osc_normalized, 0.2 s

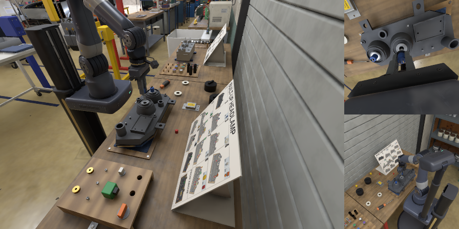R 361 -103 1046, 0 0 -100, -3 -100 0, 20. Base. Camera 649 -701 1417, -20 76 -63, 97 23 -3

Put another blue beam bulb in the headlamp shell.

[-0.001, 0.000, -0.117, 0.011, 0.009, 0.000, 1.00, 0.000, 0.000, 0.000]
